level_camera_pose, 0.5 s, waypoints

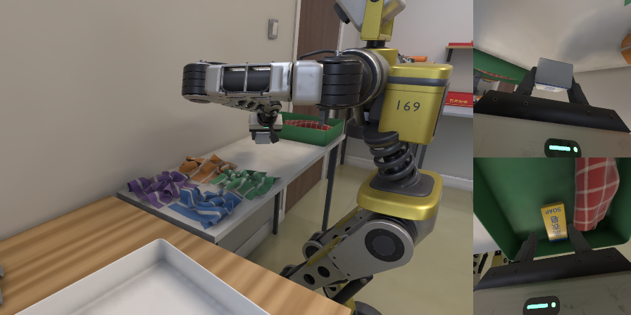R 419 328 1354, 0 100 0, 56 0 83, 59. L 99 310 1045, -2 71 70, -100 0 -4, 55. Base. Camera 413, 0 35 94, 100 -1 0
R605582588500600500556500583059 L525577511498571570400500496055 B500500500

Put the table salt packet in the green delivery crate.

R587565578500600500521500598064 L525577511498571570400500496045
